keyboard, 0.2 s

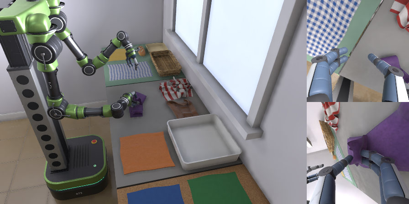R -131 929 1271, 33 57 75, -23 82 -53, 18, tips 0 -20 145, 12 15 146, -12 15 146. L -156 822 1551, 9 99 8, 62 0 -78, 48, tips 0 33 145, 12 -32 146, -12 -32 147. Base. Camera 975, 0 60 80, 100 1 0

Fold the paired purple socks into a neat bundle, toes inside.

R> a3 r7 s4 k1 z19 index 0 2 0 middle 0 2 0
